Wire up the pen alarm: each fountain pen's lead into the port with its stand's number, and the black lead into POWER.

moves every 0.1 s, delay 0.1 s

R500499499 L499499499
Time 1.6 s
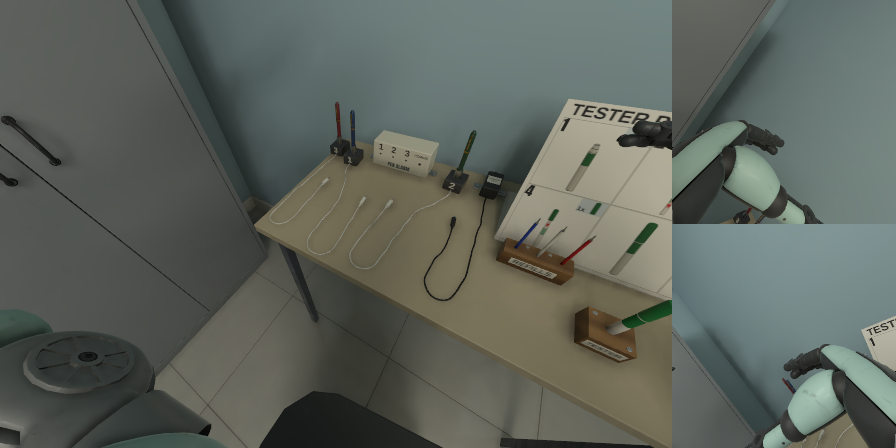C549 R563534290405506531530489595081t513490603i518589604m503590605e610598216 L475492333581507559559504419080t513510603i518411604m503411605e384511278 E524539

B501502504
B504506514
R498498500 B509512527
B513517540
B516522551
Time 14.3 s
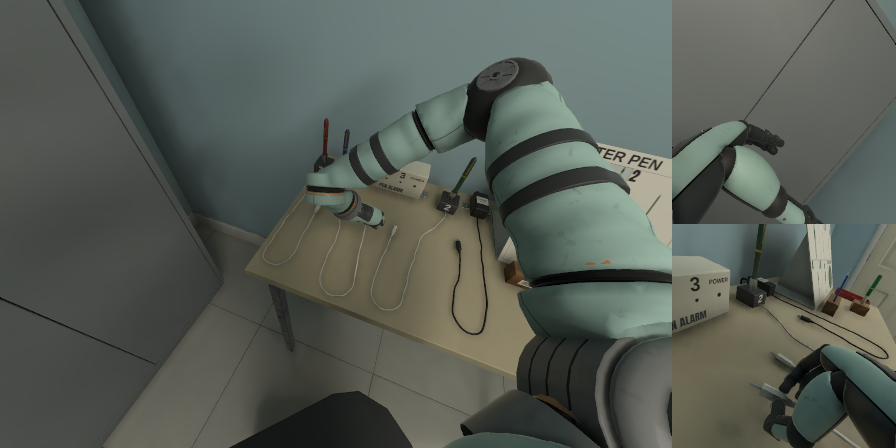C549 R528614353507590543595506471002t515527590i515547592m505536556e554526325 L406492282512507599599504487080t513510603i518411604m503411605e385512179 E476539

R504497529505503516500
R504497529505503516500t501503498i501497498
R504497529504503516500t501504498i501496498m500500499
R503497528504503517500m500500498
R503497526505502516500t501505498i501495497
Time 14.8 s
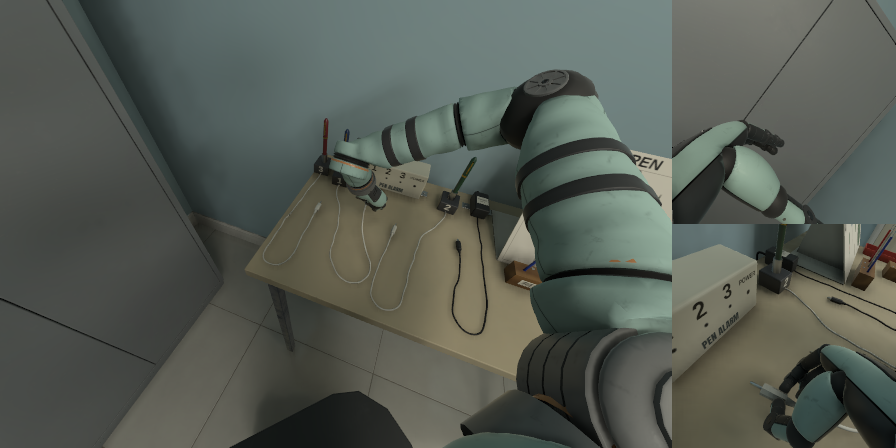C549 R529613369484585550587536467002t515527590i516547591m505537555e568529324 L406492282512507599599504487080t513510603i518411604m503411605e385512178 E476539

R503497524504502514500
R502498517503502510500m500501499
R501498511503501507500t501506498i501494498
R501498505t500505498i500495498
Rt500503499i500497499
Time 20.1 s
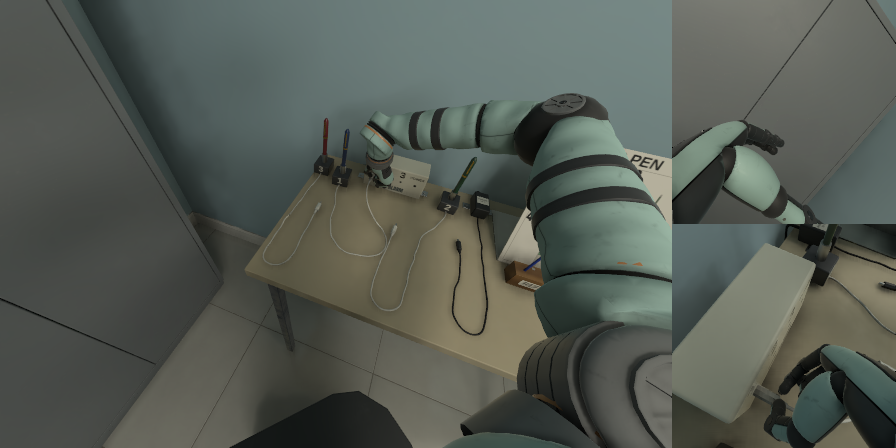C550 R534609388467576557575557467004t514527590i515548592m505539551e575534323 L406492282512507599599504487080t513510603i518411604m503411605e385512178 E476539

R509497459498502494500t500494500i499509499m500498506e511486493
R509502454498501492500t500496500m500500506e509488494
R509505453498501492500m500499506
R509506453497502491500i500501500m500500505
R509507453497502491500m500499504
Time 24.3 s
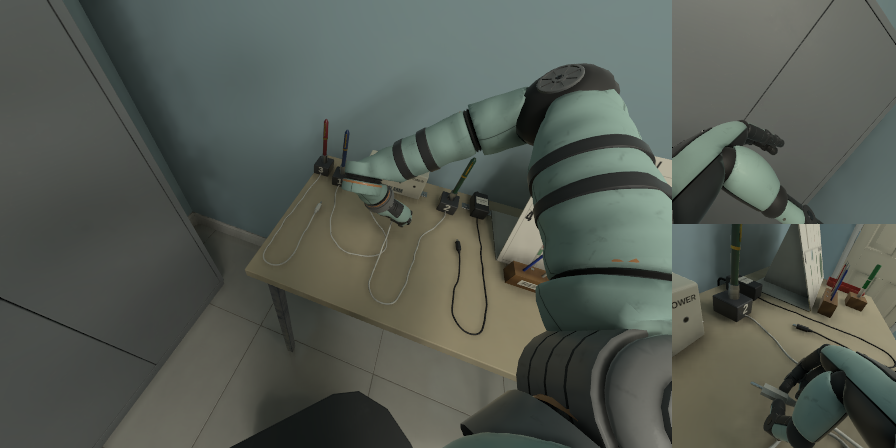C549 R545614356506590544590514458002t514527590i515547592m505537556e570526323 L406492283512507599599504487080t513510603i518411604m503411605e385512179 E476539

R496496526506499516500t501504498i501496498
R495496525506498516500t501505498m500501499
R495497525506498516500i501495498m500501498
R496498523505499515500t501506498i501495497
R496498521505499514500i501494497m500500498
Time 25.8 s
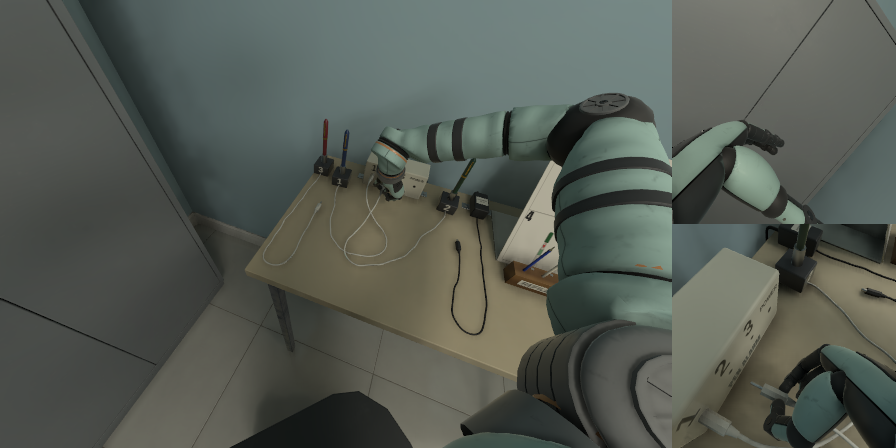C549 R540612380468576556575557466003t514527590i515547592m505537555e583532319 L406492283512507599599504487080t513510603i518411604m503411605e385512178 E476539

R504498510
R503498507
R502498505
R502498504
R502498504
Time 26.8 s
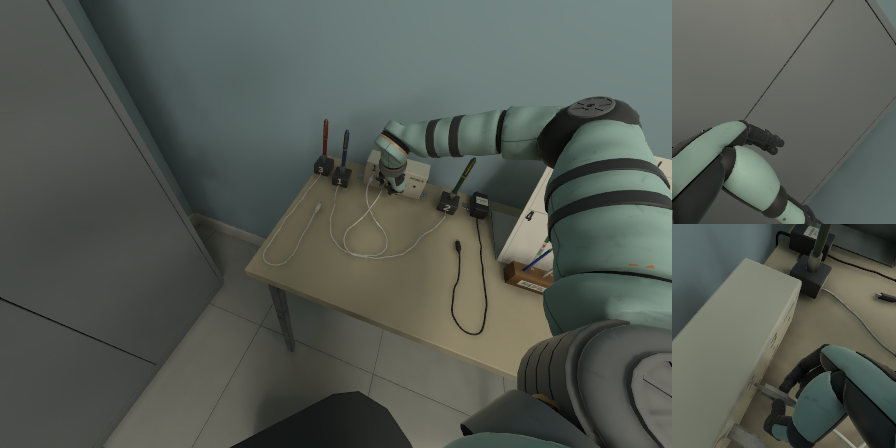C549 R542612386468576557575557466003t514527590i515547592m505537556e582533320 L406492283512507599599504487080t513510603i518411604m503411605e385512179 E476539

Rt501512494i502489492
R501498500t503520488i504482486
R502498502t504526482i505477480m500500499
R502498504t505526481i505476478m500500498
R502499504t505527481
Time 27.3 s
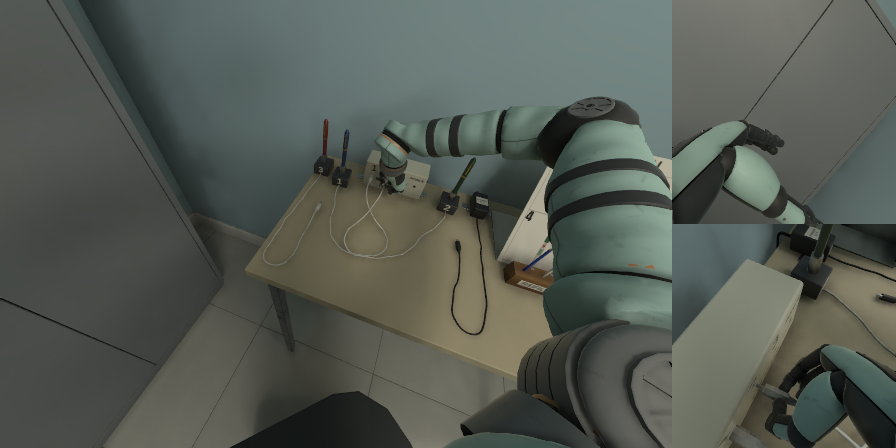C549 R543612387468576557575557466001t514529590i516547591m505537555e582533320 L406492283512507599599504487080t513510603i518411604m503411605e385512179 E476539

R502499504
R503499506i506475477m500500499
R503499507
R503499507
R503498507
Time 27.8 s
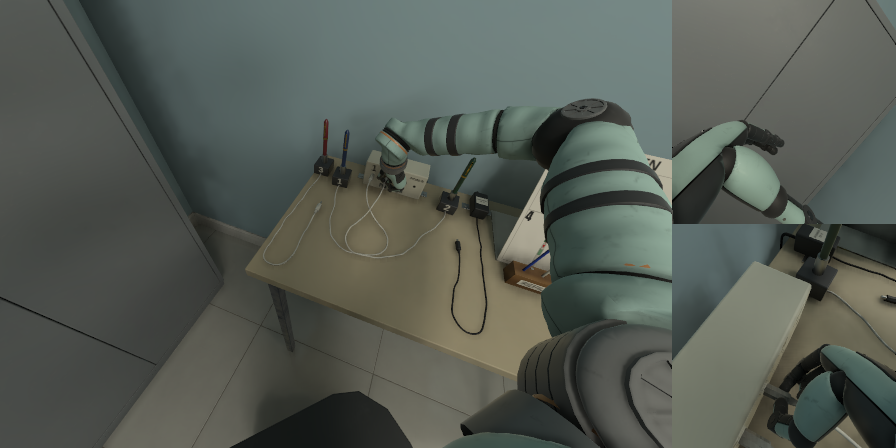C549 R543612389468576557575557466000t512530590i515547592m505537553e581534321 L406492283512507599599504487080t513510603i518411604m503411605e385512179 E476539

R504498508
R504499509
R504499509
hold
R503499505
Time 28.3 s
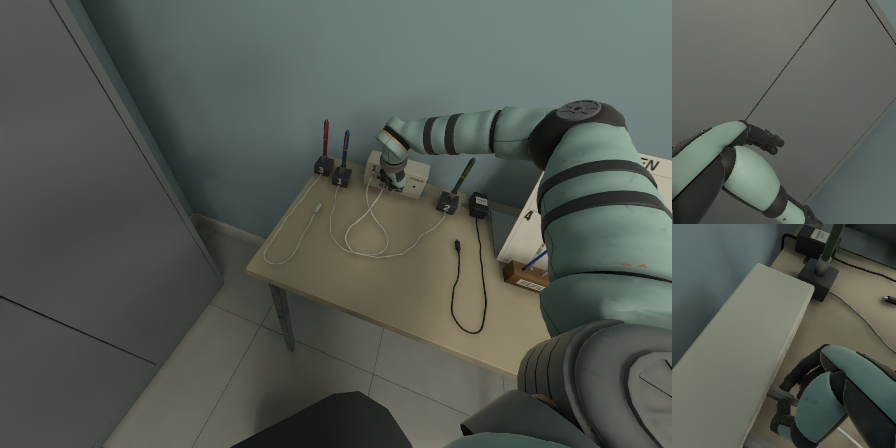C549 R544612391469576557575557466000t510531589i515548592m505537553e580535323 L406492283512506599599504487080t513510603i518411604m503411605e385512180 E476539

R502499503
R502499502500500500500
hold
hold
R501499501t508524483i506476479m500501499
R501499499t507520486i505478483
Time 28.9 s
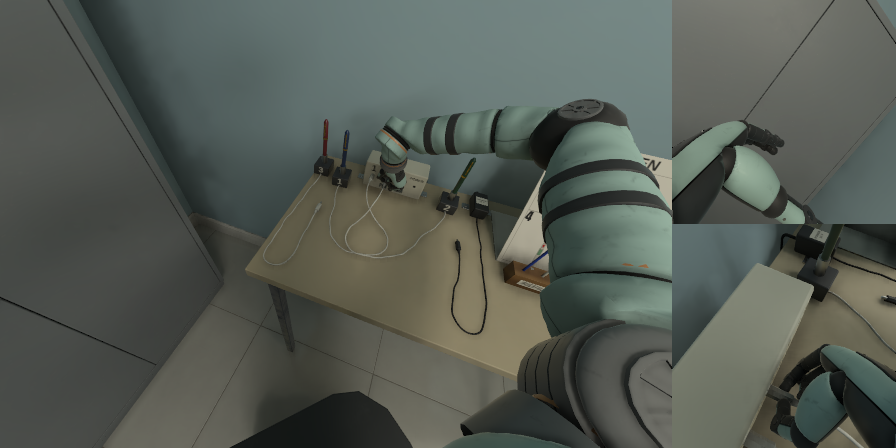C549 R544612390469576557575557465000t510531589i515548592m505537553e580535322 L406492283512507599599504487080t513510603i518411604m503411605e385512179 E476539

R500499497t506517490i504481487m500501498
R499499496t505513493i503485491
Rt504509495i502489494
R500498497t503505498i501494497m500500499
Rt502504498i501495497m500500501
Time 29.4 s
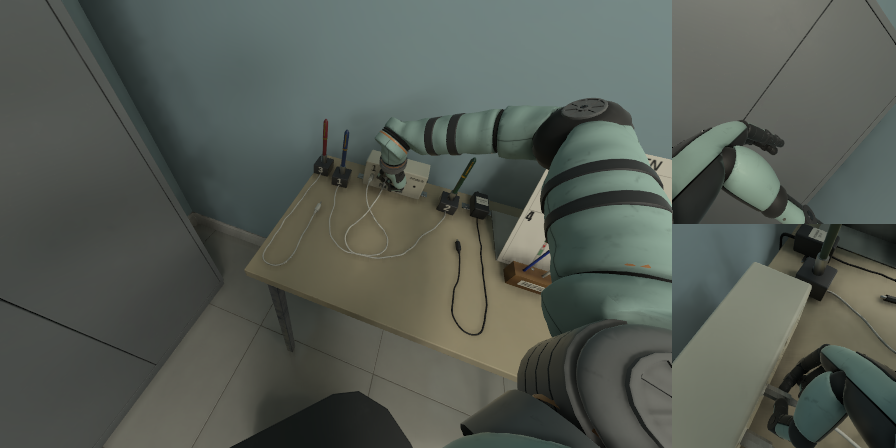C549 R543612389469576557575557465001t512529590i516547592m505539551e581534321 L406492283512507599599504487080t513510603i518411604m503411605e385512178 E476539

hold
Rt501504498i500496498
Rt501503499i500497499
Rt500501500i500499500
R500497496t500499500i501500500m500500499
R501490489i500501500
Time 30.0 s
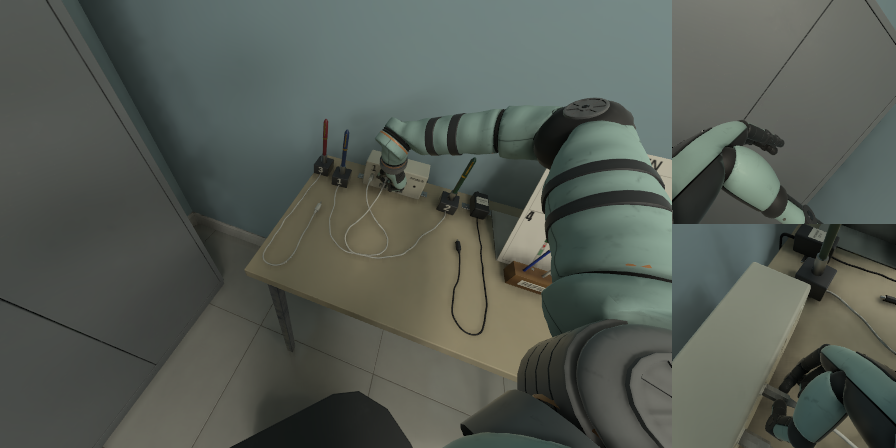C549 R543612388469576557575557466003t513528591i515548593m505539552e581534321 L406492282512507599599504487080t513510603i518411604m503411605e385512178 E476539

R499484482t500498499i500502499e507485494
R484485479500499498500t500497500i500503500m500500501e494488500
R467490479499498495500t500493501i499508500m500498505e478491507
R458493481499498493500t501496500m500498507e467495511
R454496481498498493500t501498500i499505499m500500506e463498511
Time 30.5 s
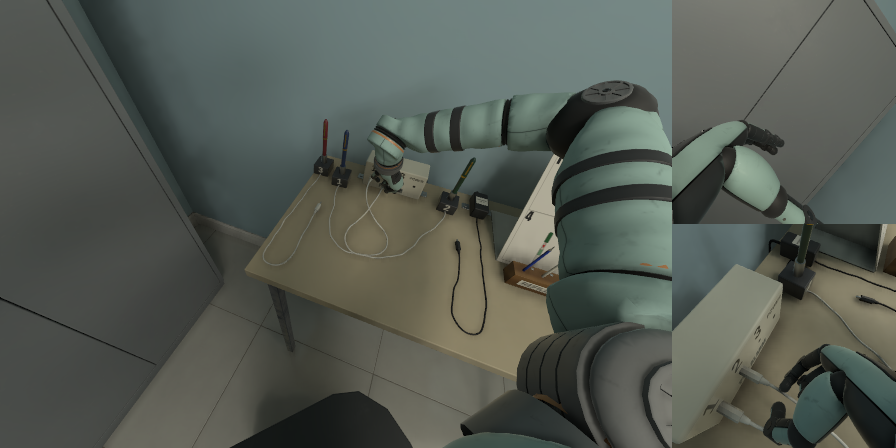C549 R536607380470577556577554467009t513524591i516552592m505538553e579528320 L406492283512506599599504487080t513510603i518411604m503411605e384512179 E476539

R453499482498497494500m500500505e459499510
R454502482499497494500m500500504
R456507481499498493500m500499503
R456509482499498494500m500500502
R460510484499498495500
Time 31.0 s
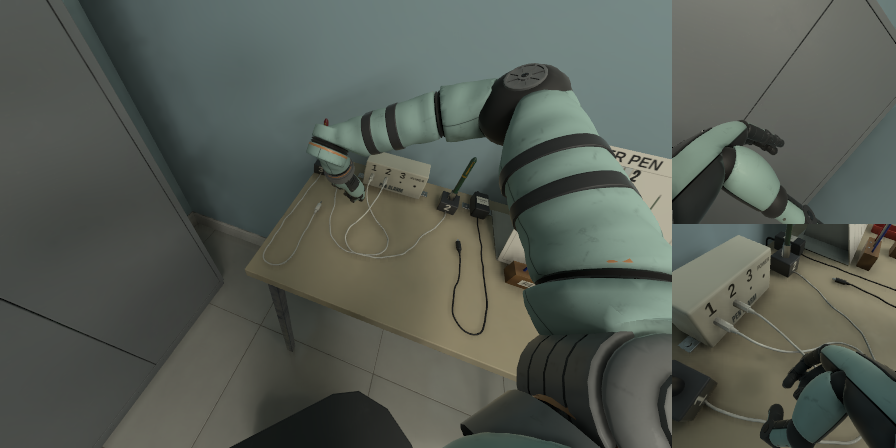C549 R511608370479582553585542469012t514522591i515557591m505537561e556528325 L406492282512507599599504487080t513510603i518411604m503411605e385512178 E476539

R465510485499498495500
R474507489499498496500
R483504493
R492501496500499500500
hold
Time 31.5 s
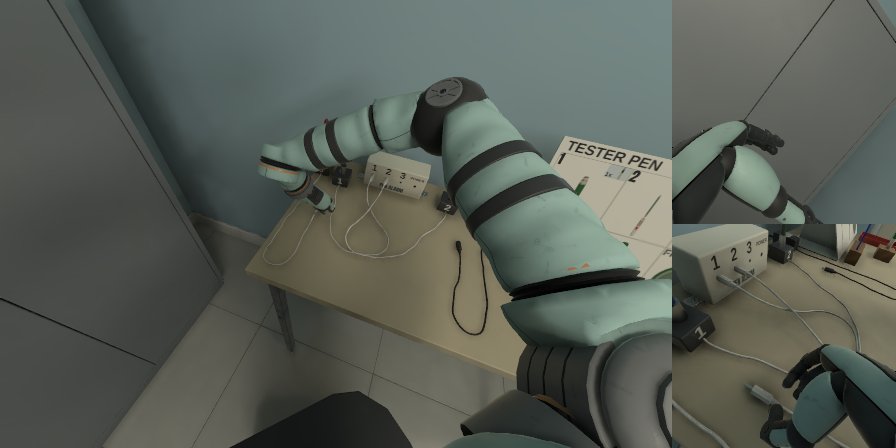C549 R494613363484584551589534471012t514522591i515557591m505537562e538533325 L406492282512507599599504487080t513510603i518411604m503411605e385512178 E476539

R502499499
hold
R502499500500500499500
R503502503499501495500
R504506505497502491500
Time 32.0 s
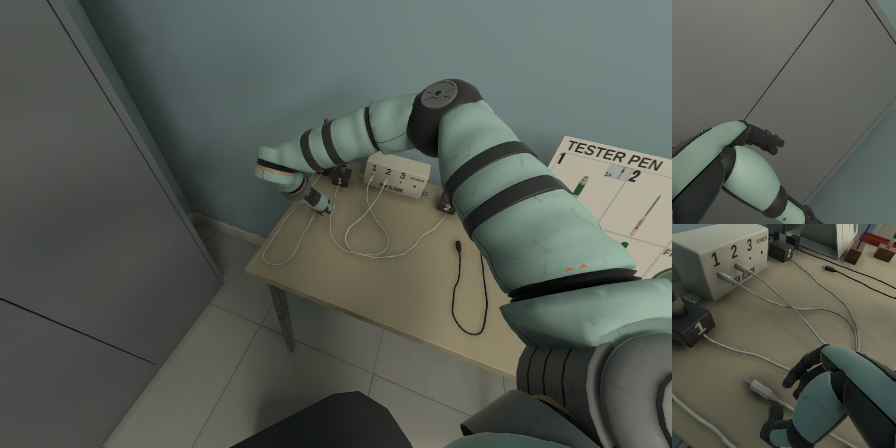C549 R493613363484585551590534472012t514522591i515557591m505537562e537533324 L406492282512507599599504487080t513510603i518411604m503411605e385512178 E476539

R505509507496502487500
R505510507495502486500
R504508506496502488500
R503506503498501491500
R502507501498500492500
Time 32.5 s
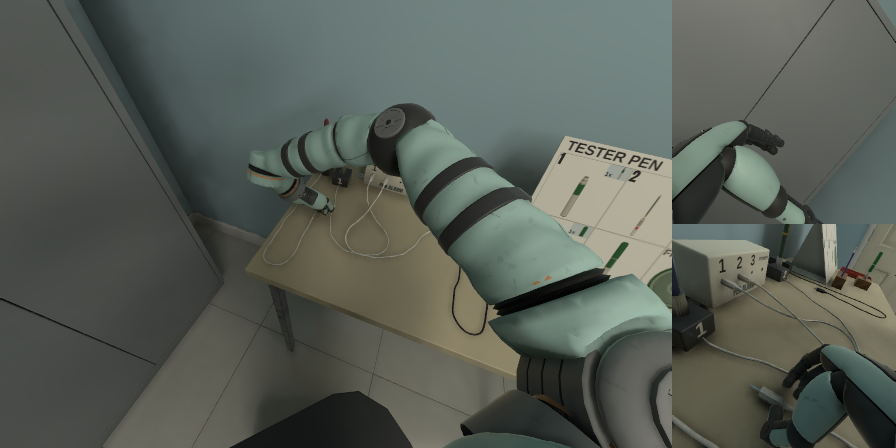C549 R496619366506589544594511466012t514522591i515557591m505537562e524541321 L406492282512507599599504487080t513510603i518411604m503411605e385512178 E476539

R502508500498500493500
R501505499499500496500
R501501499
hold
R502500499500500500500
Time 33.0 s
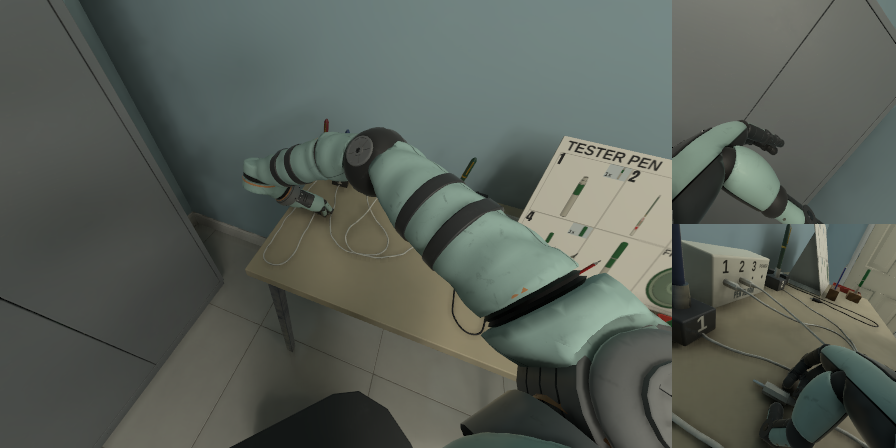C549 R496622367515590542594500466012t515522590i515557591m505537562e518547319 L406492282512507599599504487080t513510603i518411604m503411605e385512179 E476539

Rt500502500i500498500
Rt500505500i500496500
Ri500496500
Ri500496500
Ri500496500
Ri500496500
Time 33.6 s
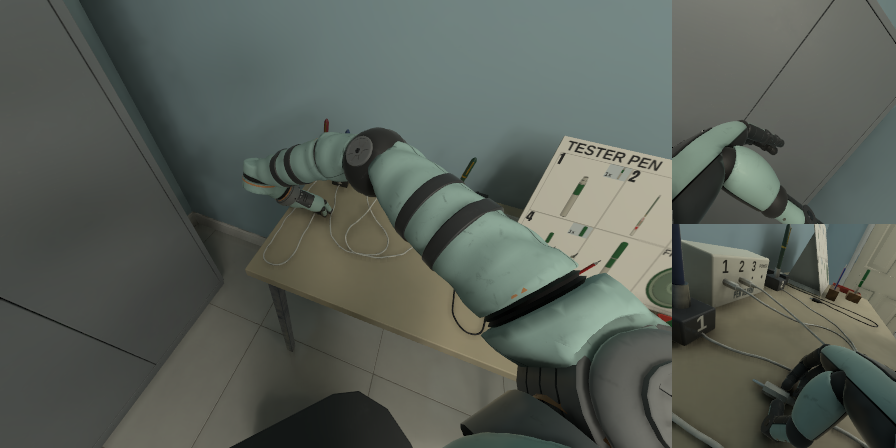C549 R496622367515590542594500466006t515526590i515553591m505537562e518547319 L406492282512507599599504487080t513510603i518411604m503411605e385512179 E476539

Rt499502500i500496500
Ri500496500
Rt499499500i500499500
Rt500501499i501498499m500500499
Rt500504498i501496498m500500497
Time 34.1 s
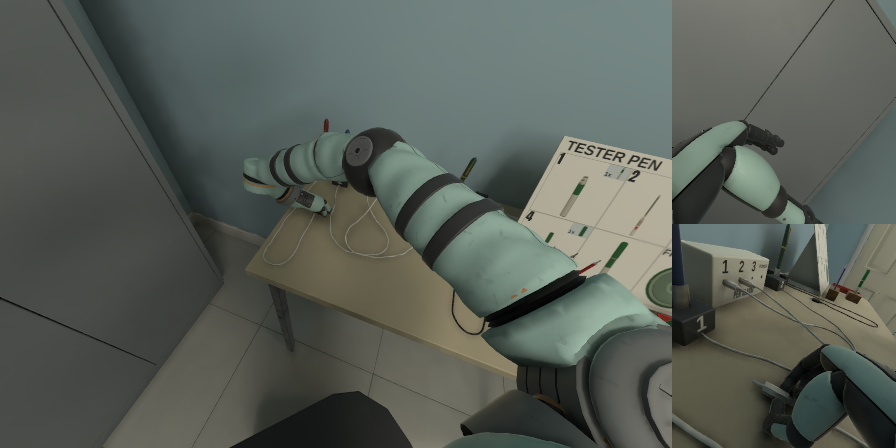C549 R496622367515590542594500466003t515527590i515549592m505537562e518547319 L406492282512507599599504487080t513510603i518411604m503411605e385512179 E476539

Rt500505498i501496498
R502497500t500506498i500495498m500500497
R502488500m500500497
R504479500t500503499i500496499
R510477500501500502500t500502500i500498499m500500497
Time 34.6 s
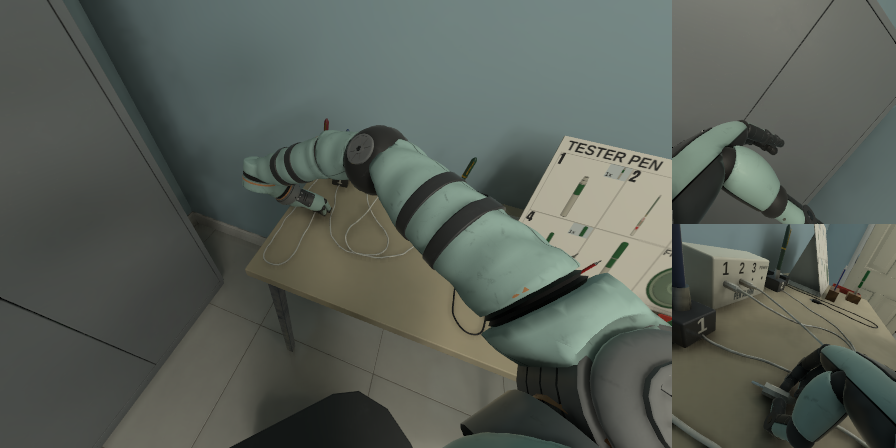C549 R496620367515590542594500466002t515528590i515548591m505537558e518545319 L406492282512507599599504487080t513510603i518411604m503411605e385512178 E476539

R519480501502501505500
R532482503502501510500t501502499
R542483505503501513500t501503498i501497498
R547484505504501514500t501504498i501496498
R547484504504501514500m500501499
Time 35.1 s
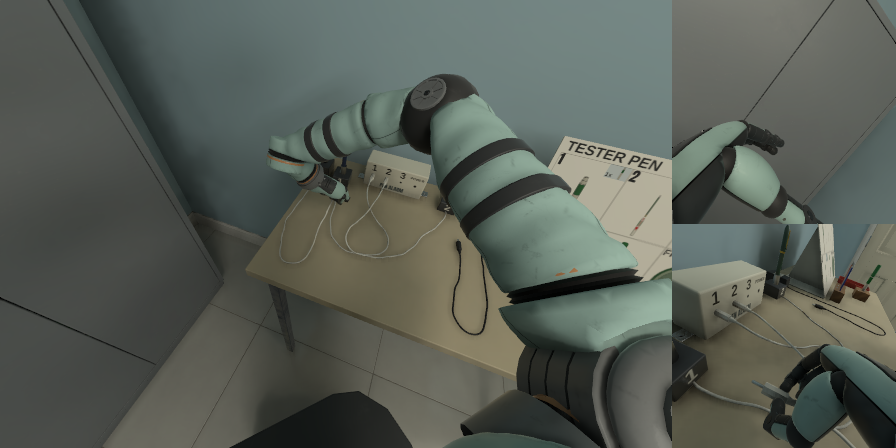C549 R509610369503589545593514465002t515528590i515548591m505537555e538530324 L406492282512507599599504487080t513510603i518411604m503411605e385512178 E476539

R546485504504501514500t501505498i501495498m500501498
R545488505504502515500
R545497505503502514500
R545506505503501512500t500502500i500498499
R541513505503501511500m500500501
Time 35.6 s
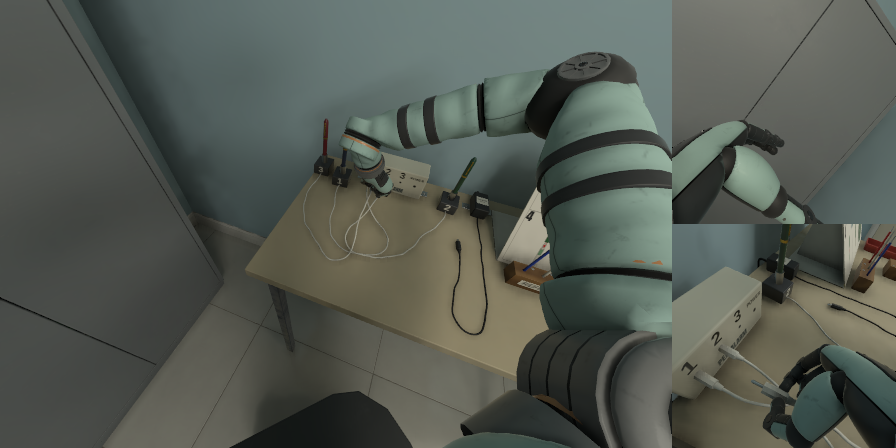C549 R533604372480583552584542466002t515528590i516548591m505538553e574524321 L406492282513507599599504487080t513510603i518411604m503411605e385512179 E476539

R534516504503501510500m500499502
R525514502502501507500
R516509501501501504500
R508503500501500502500
R502500499
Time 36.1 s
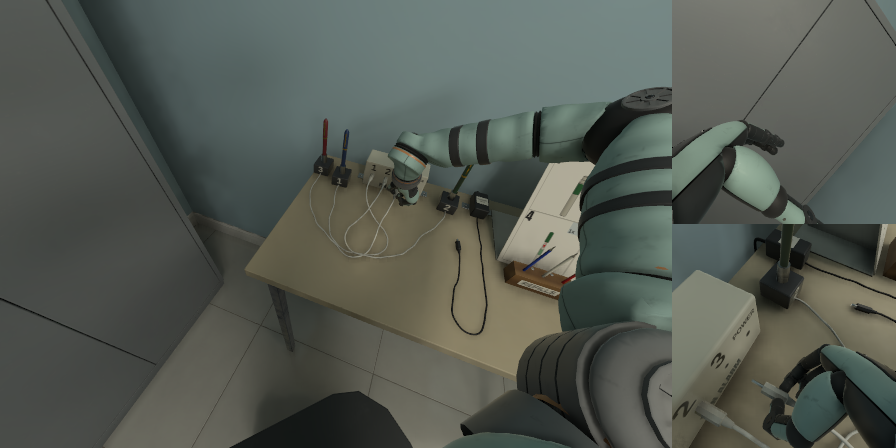C549 R549612374468576556575556466003t515527591i516548591m505537555e590529315 L406492283512507599599504487080t513510603i518411604m503411605e384512178 E476539

hold
hold
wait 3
R500498500
hold
R500498499
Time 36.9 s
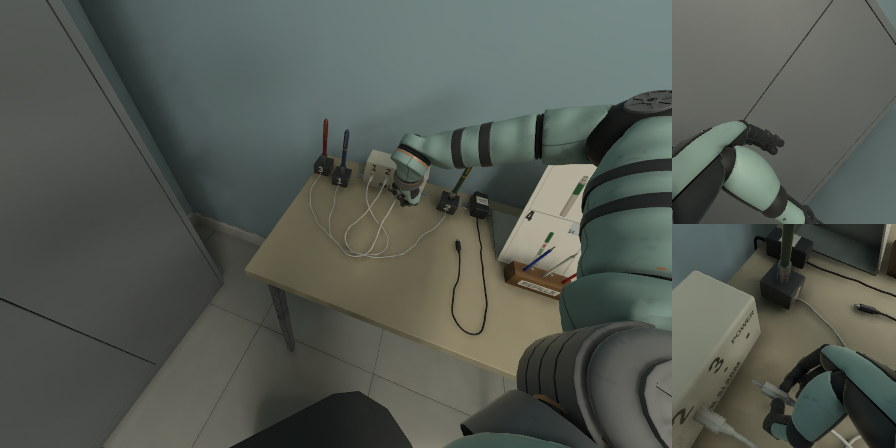C549 R549612374468576557575557467003t515527591i516548591m505537555e591529314 L406492283512507599599504487080t513510603i518411604m503411605e385512178 E476539

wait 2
R503498507500499500500
R505498515501498500500
R505498515501498500500
R504499511m500500501
R503499508
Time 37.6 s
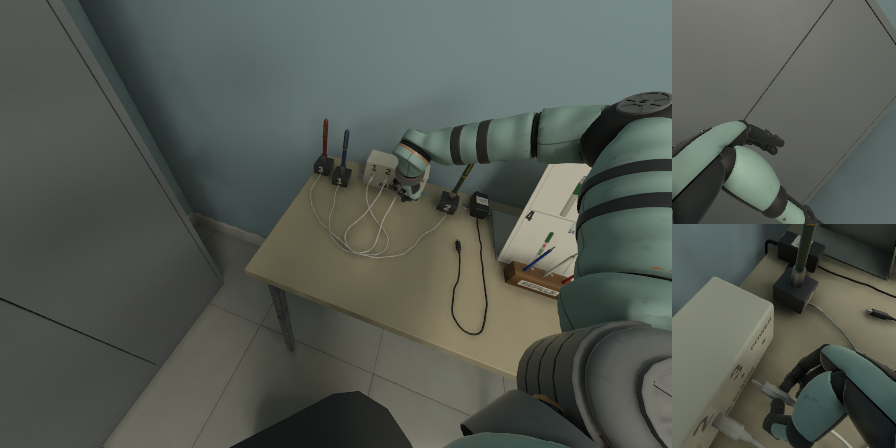C549 R551612379466576556576557469003t515527591i516548591m505537555e590530315 L406492283512507599599504487080t513510603i518411604m503411605e385512178 E476539

R503498505
R502498502
hold
Rt501503499
Rt501504498i500497498m500500499
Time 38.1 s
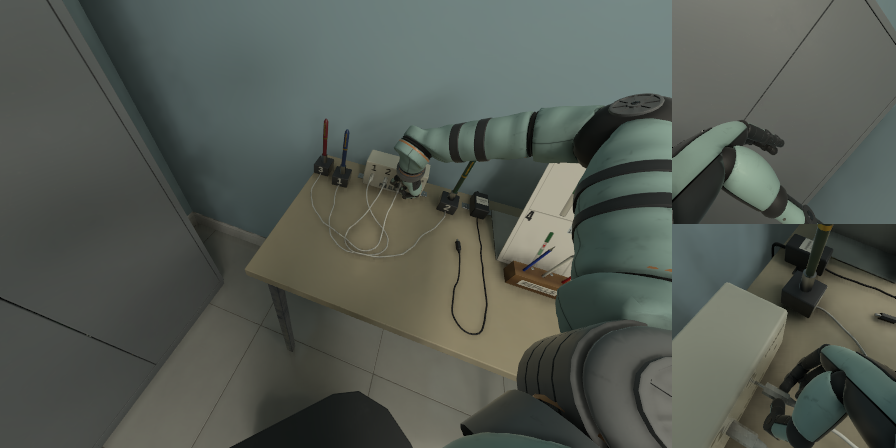C549 R552612382466575556576557469003t515527591i516548591m505537556e589530316 L406492282512507599599504487080t513510603i518411604m503411605e385512179 E476539

Rt502507497i501494497
R501498500t503514492i503487492
R501498501t504522486i505480485
R501498502t504526481i506477480m500501499
R502499504
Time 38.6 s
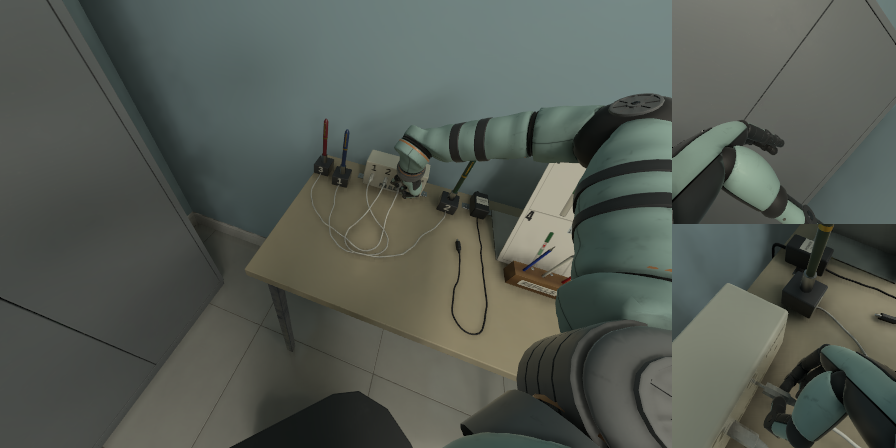C549 R552612383466575556576557469001t515529590i516547591m505537555e589530316 L406492283512507599599504487080t513510603i518411604m503411605e385512179 E476539

R502499505i506476480m500501498
R503499506t505526481
R503499506i506476479
R503499506
R503499508
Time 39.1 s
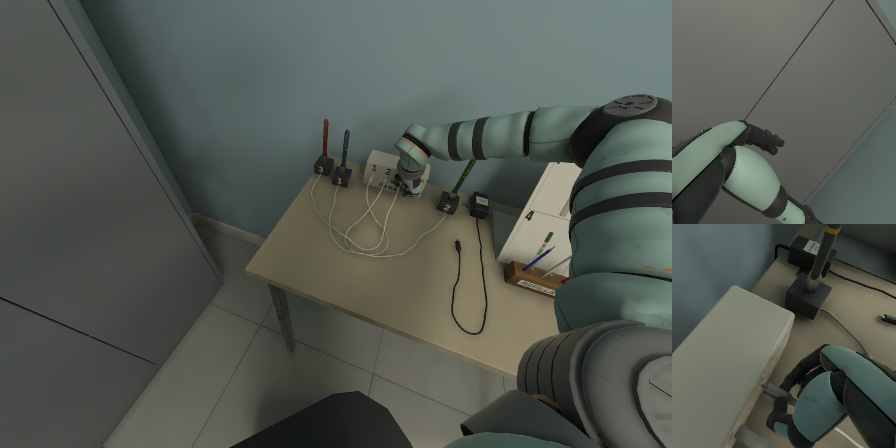C549 R553612385466576556576557469000t514530590i515548592m505538553e589531317 L406492283512506599599504487080t513510603i518411604m503411605e385512179 E476539

R504499510
R504500510
R503499509
R503499507
hold
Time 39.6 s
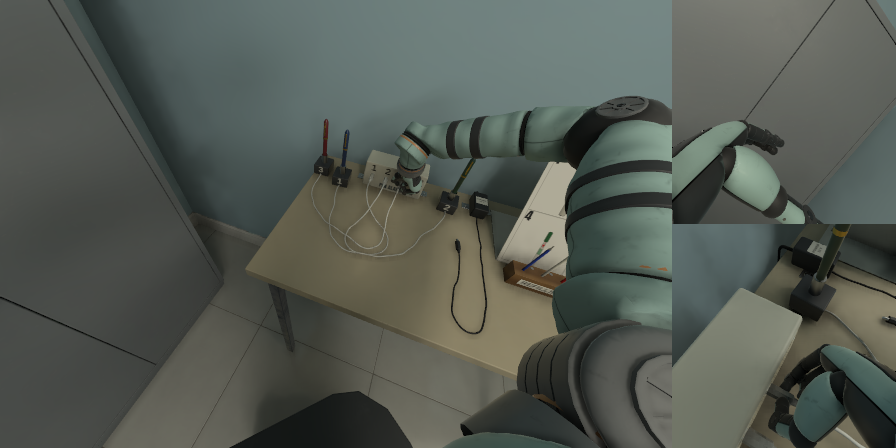C549 R553612387467576556576557469000t512531589i515548592m505538553e588532318 L406492283512506599599504487080t513510603i518411604m503411605e385512179 E476539

R502499505
R502499503
R501499502
hold
hold
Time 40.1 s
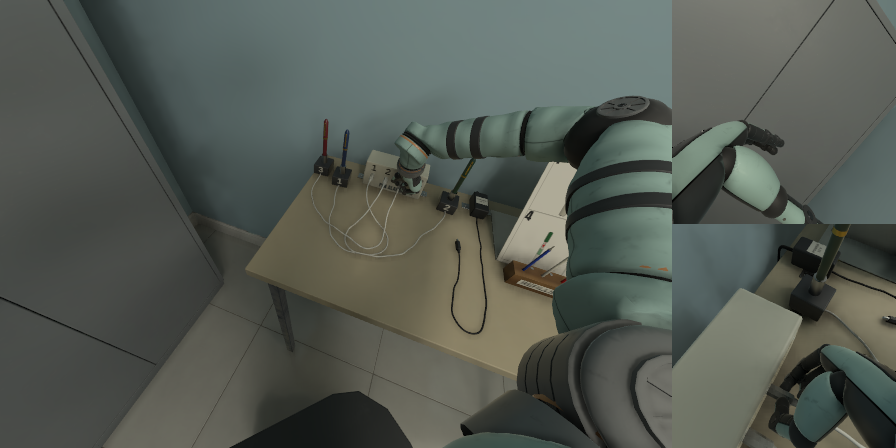C549 R553612386467576556576557469000t512531589i515548592m505538553e588532317 L406492283512507599599504487080t513510603i518411604m503411605e385512179 E476539

hold
R501499501t506522485i505477482
R500499499t505518488i504480486m500500499
R499499497t504514491i503484489m500500498
R499498496t503510494i502487493
R499498496t502506497i501492496
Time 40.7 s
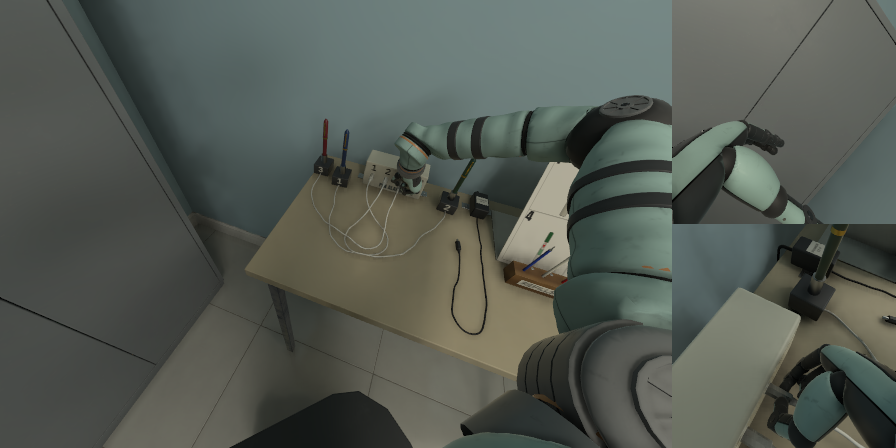C549 R553612385467575556576557469000t513530590i516548592m506538552e588531317 L406492283512507599599504487080t513510603i518411604m503411605e385512179 E476539

Rt501505498i500493497
Rt500504498i500495497m500500501
Rt500504499i501496498
Rt500503499i501497499
Rt500501500i500499500
R500497496t500500499i499500500m500500499
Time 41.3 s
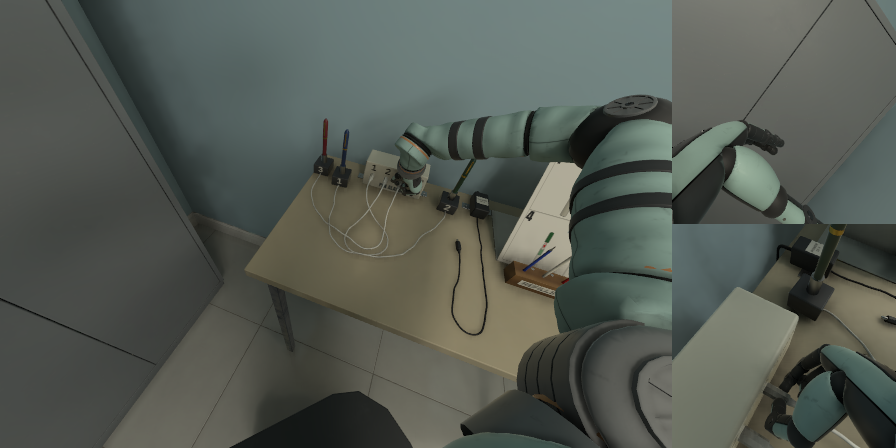C549 R553612385466575556576557469002t514528590i516548592m505538552e589531316 L406492282512507599599504487080t513510603i518411604m503411605e385512178 E476539

R502491488t500499500i499501500
R506486479t500498499i500502499
R514489471499498498500t500496500i500505499m500499501
R522496464498497496500t500494500i499508499m500499505
R526501460497496494500i499506500
